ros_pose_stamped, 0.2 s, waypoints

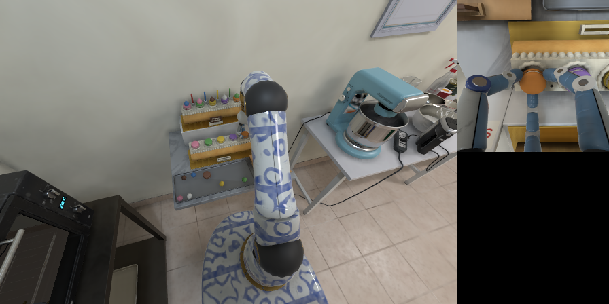R 593 -104 105, -1 -1 -100, 50 87 -1, 33, tips 0 -24 147, 21 12 147, -22 12 146. Base. Head -14 51. Camera 14 132 723, 61 -16 -78, -25 -97 0
pose: {position: {x: 0.5929, y: -0.1042, z: 0.1046}, orientation: {x: -0.259, y: -0.966, z: 0.004, w: 0.003}}
gripper: {position: 0.0332}
thumb: {thumb_x: 0.0000, thumb_y: -0.0243, thumb_z: 0.1465}
index: {index_x: 0.0213, index_y: 0.0124, index_z: 0.1469}
middle: {middle_x: -0.0218, middle_y: 0.0121, middle_z: 0.1463}
base: {forward: 0.0000, left: 0.0000, turn_left: 0.000}
head: {pan: -0.251, tilt: 0.892}

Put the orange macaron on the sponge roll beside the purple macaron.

pose: {position: {x: 0.5927, y: -0.1039, z: 0.1029}, orientation: {x: -0.259, y: -0.966, z: 0.004, w: 0.002}}
gripper: {position: 0.0181}
thumb: {thumb_x: 0.0000, thumb_y: -0.0212, thumb_z: 0.1454}
index: {index_x: 0.0162, index_y: 0.0091, index_z: 0.1448}
middle: {middle_x: -0.0182, middle_y: 0.0103, middle_z: 0.1448}
head: {pan: -0.248, tilt: 0.891}
